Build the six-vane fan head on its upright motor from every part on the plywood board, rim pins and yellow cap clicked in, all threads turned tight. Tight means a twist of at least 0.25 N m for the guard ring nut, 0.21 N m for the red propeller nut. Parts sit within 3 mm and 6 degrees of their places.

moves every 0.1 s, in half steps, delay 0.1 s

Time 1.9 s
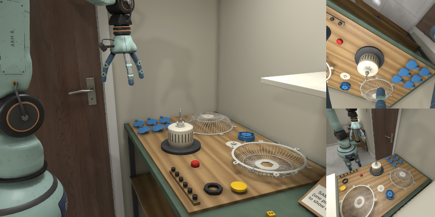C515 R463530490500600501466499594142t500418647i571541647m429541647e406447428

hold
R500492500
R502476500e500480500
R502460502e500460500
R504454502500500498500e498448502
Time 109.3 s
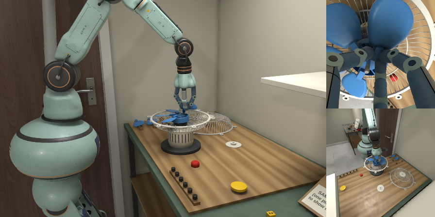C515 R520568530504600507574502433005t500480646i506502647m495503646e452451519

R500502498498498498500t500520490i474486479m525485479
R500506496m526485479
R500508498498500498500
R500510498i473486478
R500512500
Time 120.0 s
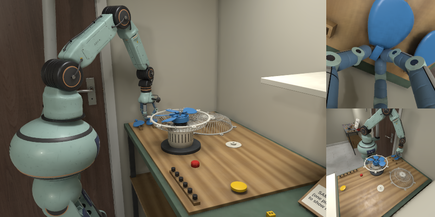C515 R473605616500600501405500469010t500477647i507504647m493504647e447473572

Rt500507497i491495494m509495494
R500500500t500513494i484491488m516491488
R500498500t500516492i479488484m521488484
hold
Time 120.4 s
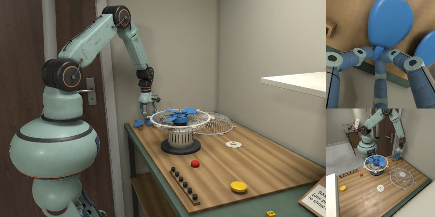C515 R473605616500600501405500469007t500479646i506503647m495503646e447473572

R500494500t500514494i481490487m518489487
R502474498500504498500t500515493i479489485m519488486
R504452494500514498500
R512446475500544500500
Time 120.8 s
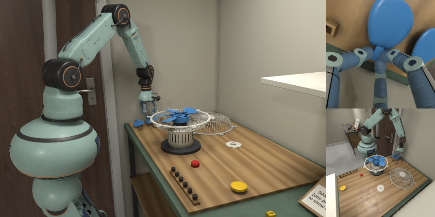C515 R473600615500600501404501474005t500479646i506502646m495502646e445470569

R523450456500578500500
R529450444500598498500
R528450442500602498500
R530450442500606500500
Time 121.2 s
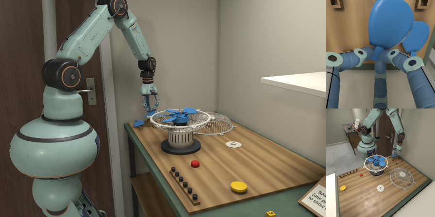C515 R479589604501600501408501539005t500479646i506502646m495502646e445461559

R530450442500608500500
R530448440500608500500
R530448440500606498500
R532452442500606498500
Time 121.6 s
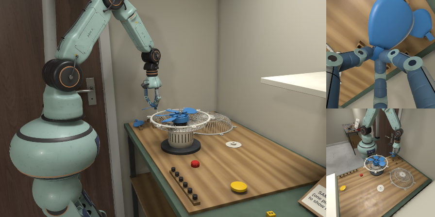C515 R485578591502600501464500593005t500479646i506502646m495502646e443453548

R532454440502608500500
R532456440502608500500
R530460440502604498500
R532464438502604498500
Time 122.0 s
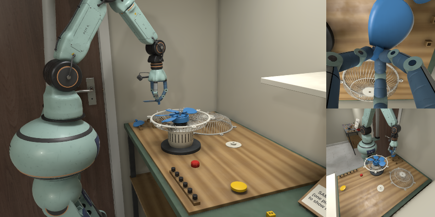C515 R492568578504600501542497591005t500479646i506502646m495502646e440448538

R532468434502608500500
R534472436504606500500
R534476436504606498500
R534482434502604498500
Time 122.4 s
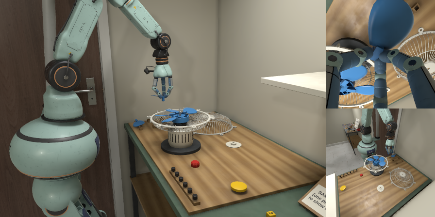C515 R500562564505600501595495532005t500479646i506502646m495502646e439445531

R536484432504604500500
R538488430504606500500
R537494426504608500500
R535500426504606498500
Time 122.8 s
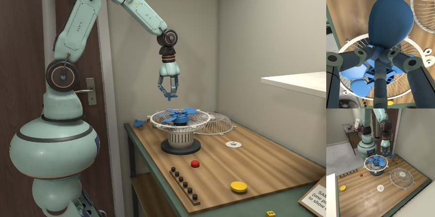C515 R507559549505600501589496454005t500479646i506502646m495502646e440444525

R538500428504606498500
R538502428506606498500
R538504428506606498500
R536510428504602500500
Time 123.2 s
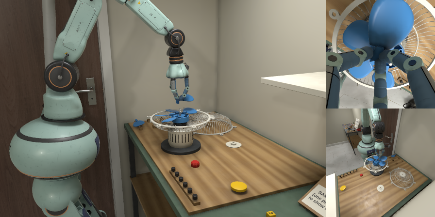C515 R516560533507600501529499404005t500479646i506502646m495502646e444446520

R532520436504592500500
R521536457504564498500
R511546477502532498500
R503532492
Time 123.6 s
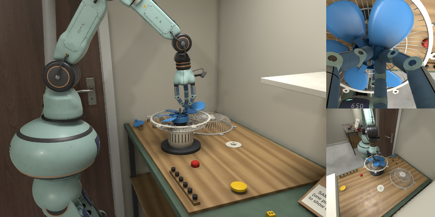C515 R521567522507600501481503402005t500479646i506502646m495502646e450449517

hold
hold
hold
Rt500518491i477488482m522488483
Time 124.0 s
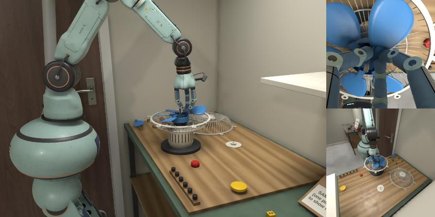C515 R521568522508600501480502402005t500479646i506502646m495502646e451450517

R498502500500498498500t500520490i475486479m524487480
R496506498498496496500i474486479m524486480
R496508498498496498500
R498510500500498500500
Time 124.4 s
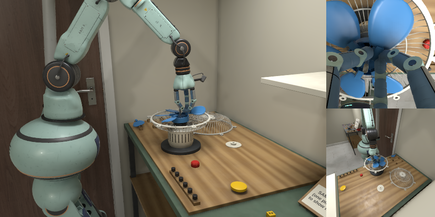C515 R520569522509600500482502402005t500480646i506502646m496502645e451449518

R500512500
R500512500
R500512500
R498512500
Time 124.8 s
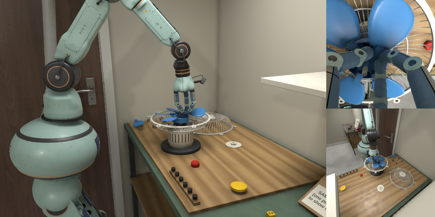C515 R520571522509600500483502402005t500480646i506502646m496502645e452450518

R498514500
R502498500
R500496500
hold
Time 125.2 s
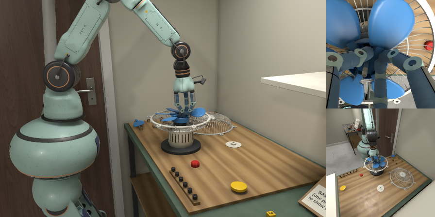C515 R520571522509600500483502402005t500480646i506502646m496502645e452450518

R500500500
hold
hold
Rt500497500i495498497m503499498
Rt500491500i503503500m496503501
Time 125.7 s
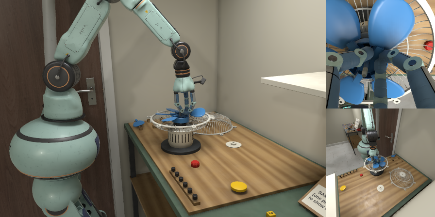C515 R520571522509600500483502402006t500479646i506502646m495502646e452450518

Rt500490499
Rt500492499
Rt500500501
Rt500503501
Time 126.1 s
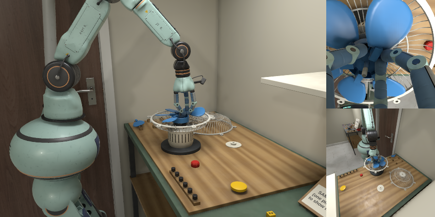C515 R520571522509600500483502402017t500469645i508505646m492505646e452450518

Rt500504501
hold
hold
hold
R498492500
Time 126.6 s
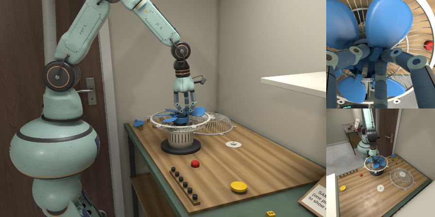C515 R520571522509600500483502402015t500473646i508505646m492505646e452450518

R498482500498500502500
R500476496489498511500
R503476492479496519500
R503486490485496517500
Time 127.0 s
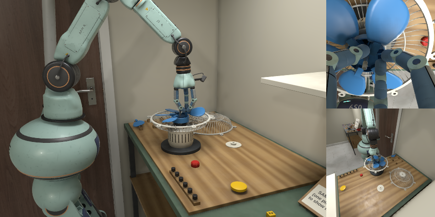C515 R520567521502600493484493402015t500473646i508505646m492505646e452451519

R501500492494498506500
R498510494
R498520498
R500524502
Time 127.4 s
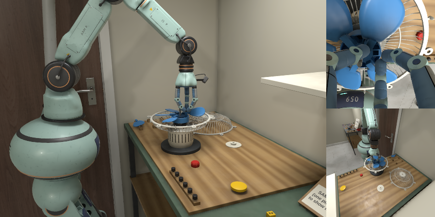C515 R520568520499600490485490402015t500474646i508505646m492505646e454452519

R502526502
R504532498t500497502
R504534496t500496504
R500530494t500495505
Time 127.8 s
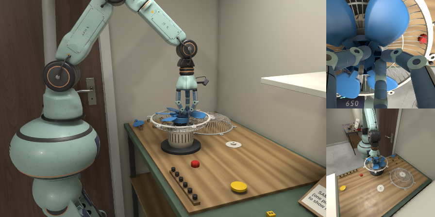C515 R521571521500600492485492401012t500477644i508505646m492505646e456453519

Rt500492507
Rt500490507
R498528492t500487507
Rt500484506
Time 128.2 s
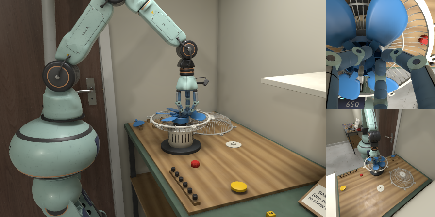C515 R521571521500600492485493401013t500477647i508505646m492505646e456453519

Rt500483505
Rt500483503
Rt500483501
Rt500485499
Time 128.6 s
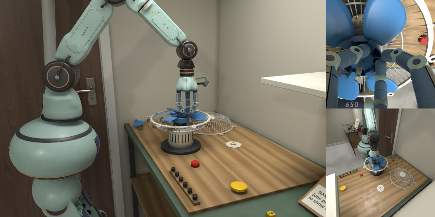C515 R521572520500600492485492401015t500473647i508505646m492505646e456453519

R498516498494504502500t500488499
R496498496496508502500t500491501
R494478498t500499503
R490460507498496500500t500508502
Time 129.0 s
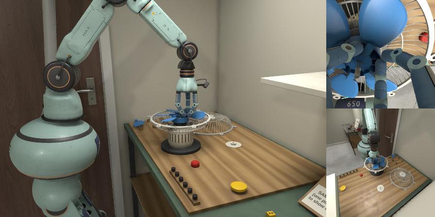C515 R520570519498600491482491402021t500464646i508505646m492505646e455453519

R483462521500472502500t500509501
R471474542500438506500
R458486559503412510500t500503499
R452490569505400510500
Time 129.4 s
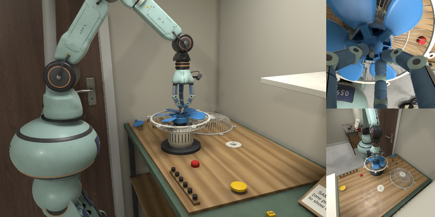C515 R514564528499600491523491403015t500473647i508505646m492505646e449448522

R450488571505396510500
R448488571505394510500
R448492569505394510500
R450494569505396510500
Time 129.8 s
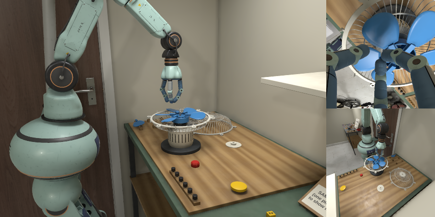C515 R503562543499600492585496448015t500473646i508505646m492505646e441445526

R450498569505394510500
R452502567504396508500
R452508567504396508500
R454514567504394508500
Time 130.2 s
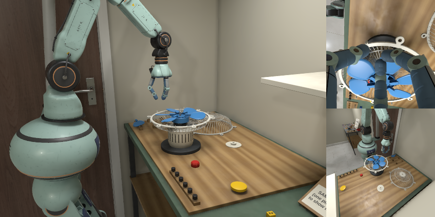C515 R492562558499600494597502524015t500473646i508505646m492505646e436443530

R456520563504396508500
R456524561504396506500
R456528563504394506500
R456532561504396506500
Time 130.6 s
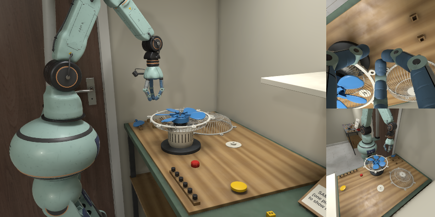C515 R483567572500600495551504586015t500473646i508505646m492505646e435445536

R458538559504396506500
R458542559504394504500
R457546557504396504500
R457550557504394504500
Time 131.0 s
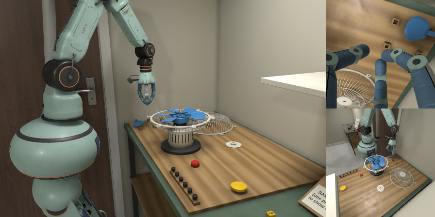C515 R473576585500600497474503597015t500473646i508505646m492505646e437448544

R459550557504394504500
R459550557504396502500
R458552559504394502500
R457550557502396502500
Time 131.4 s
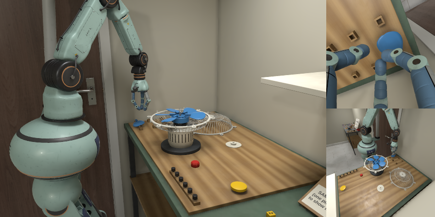C515 R464587597500600499413501549015t500473646i508505646m492505646e438455556

R459552557502396502500
R461554555504398502500
R467556544504414500500
R480556527502448500500
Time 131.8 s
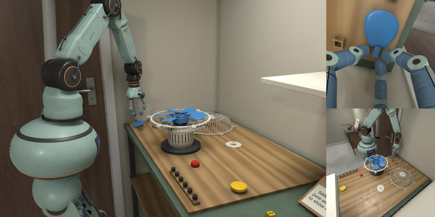C515 R456599609500600500402500479015t500473646i508505646m492505646e438463568

R491548513502478500500
R498524504502492500500
R498506498
hold
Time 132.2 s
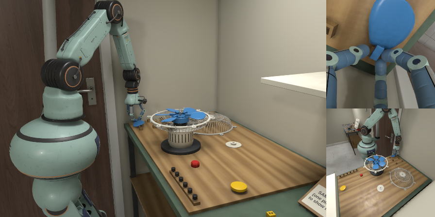C515 R455605610500600500405500469015t500473646i508505646m492505646e439467572

hold
Rt500505500i497498500m504497500
hold
Rt500505500i496498500m504497500
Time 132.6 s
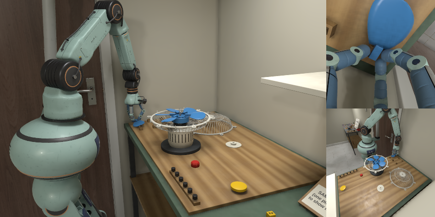C515 R455605610500600501405500469010t500477646i507504647m493504647e439467572

Ri496498500
Rt500505498i493496496m508496495
R502498500t500511495i485492490m516491489
Rt500516492i480489484m521488483
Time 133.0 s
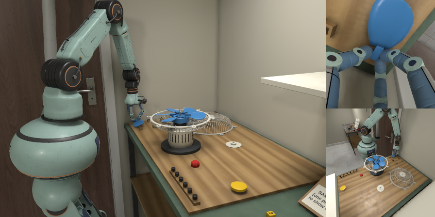C515 R455605610500600500405500469007t500478646i506503647m494503647e439467571

R502494500t500515493
R502476500500504500500t500515493i480489485m521487484
R504456496500512500500
R508454475500542500500
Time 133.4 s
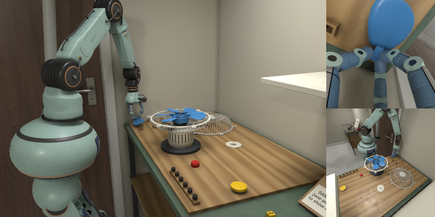C515 R455600610500600501404500472005t500479646i505502646m495502646e438464569

R517458457500574500500
R525462446498594500500
R527464444498598498500
R527464444498600498500
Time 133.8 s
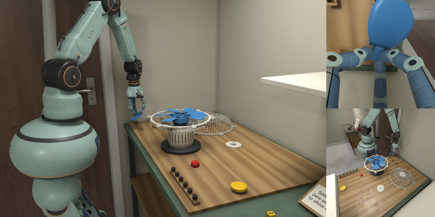C515 R460592599501600500406500535005t500479646i506502646m495502646e438456559

R526462442498604498500
R526462442498604498500
R524462442498602498500
R524462442500602498500
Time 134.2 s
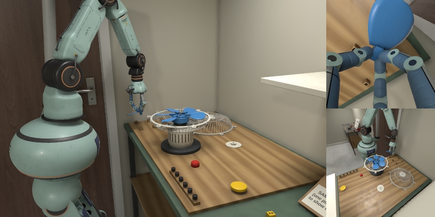C515 R466584586501600499458501591005t500479646i506502646m495502646e436450548

R526462442500602498500
R526462442500604498500
R526462442498604498500
R526464442498602498500
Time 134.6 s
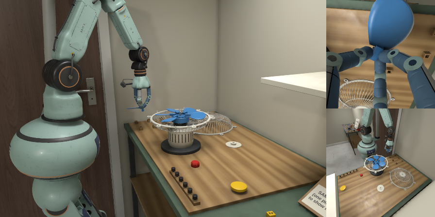C515 R471575574501600499533501594005t500479646i506502646m495502646e434444537

R526464442500602496500
R526462442500602496500
R526462442500602496500
R526462442500604496500
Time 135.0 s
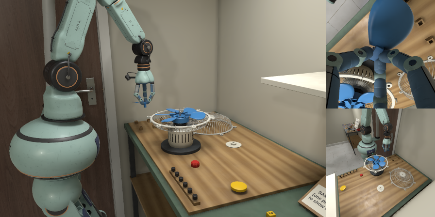C515 R477567561502600498590499544005t500479646i506502646m495502646e429440529

R527464444500604496500
R529466444500604496500
R529470444500604496500
R531474444500602496500
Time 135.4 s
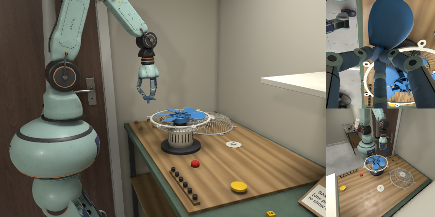C515 R483560549503600497595497468005t500479646i506502646m495502646e425438523

R533478448500600496500
R533482450500602496500
R535486450502604494500
R537492452502602494500
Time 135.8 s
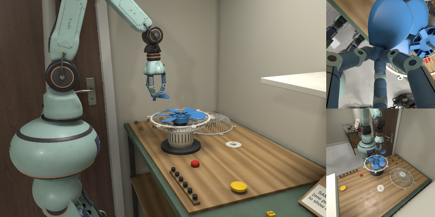C515 R490556537503600497546496411005t500479646i506502646m495502646e425438520

R541498453500602494500
R543508455500602494500
R548518459502602494500
R552526463502602494500
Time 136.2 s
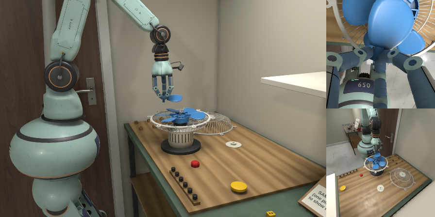C515 R500557528503600496472497404005t500479646i506502646m495502646e432440519

R554532465502604494500
R552534467502598494500
R548532469500590494500
R537532476500572494500
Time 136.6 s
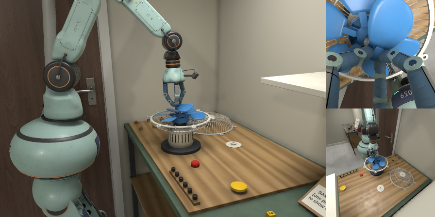C515 R511564520503600495414500448005t500479646i506502646m495502646e444446518

R523530485500548496500
R511518491500526496500
R504506498500508498500
hold
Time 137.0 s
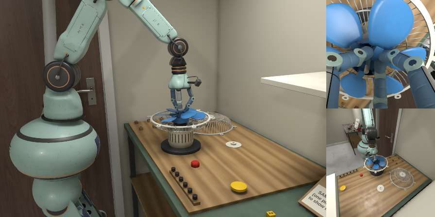C515 R514568518504600494405502469005t500479646i506502646m495502646e448448517

hold
Rt500518492i478488483m523488483
R498502500500500502500t500520491i476487481m525486480
R496506502500500504500t500520490i475487480m526486479
R498508502
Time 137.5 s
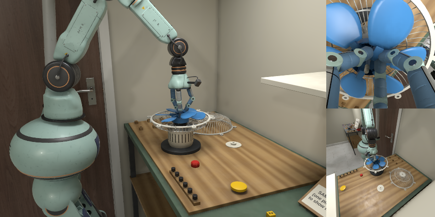C515 R514569518503600494405501469005t500480646i506502646m496502646e449448517

R500510500
R500512500t500520490
R500512500
R500512500
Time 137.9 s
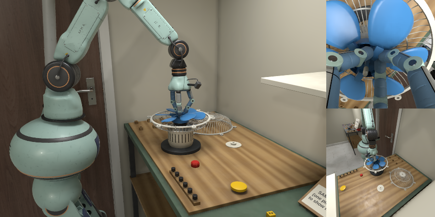C515 R514571518502600494405500469005t500480646i506502646m496502646e450449518

R498514500
R498512500
hold
R500500500
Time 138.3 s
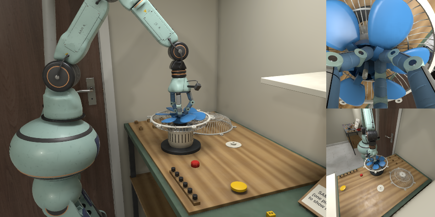C515 R514572518503600494405501469005t500480646i506502646m496502646e451449518

hold
hold
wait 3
Rt500500499i492497495m509495494
Rt500492500i503503501m496503501
